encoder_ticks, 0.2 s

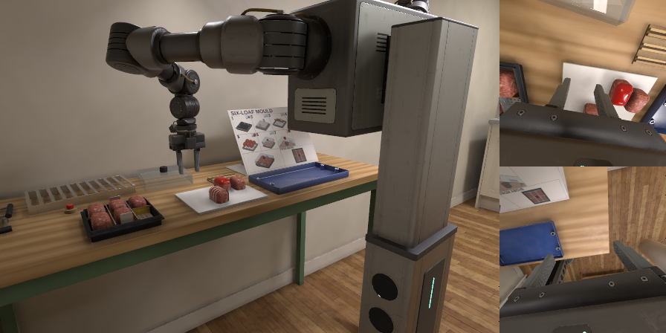R joints -28 128 23 115 -66 25 137, 427 -467 1162, 0 0 -100, 0 -100 0, 110. L joints 95 35 -111 103 -72 0 -31, 510 268 973, 0 0 -100, -13 -99 0, 45. Torso joints 832. Base. Camera -410 699 1237, 77 -58 -25, -60 -80 -2
1724,3500,2309,3354,1303,2328,3607,110,3126,2452,784,3217,1233,2046,1693,45,832,0,0,2048

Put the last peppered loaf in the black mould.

1722,3498,2308,3355,1304,2325,3608,110,3115,2374,800,3217,1233,2043,1760,45,835,0,0,2048
